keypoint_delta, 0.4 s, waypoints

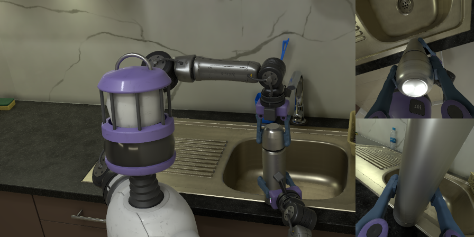R 189 964 1315, -17 9 98, 99 0 17, 65. L 190 816 1312, 0 100 0, 93 0 -36, 65. Camera 1900, -5 48 88, 99 11 0

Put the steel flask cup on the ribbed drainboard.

R500499500509502501490501497 L500495499491500558509500444
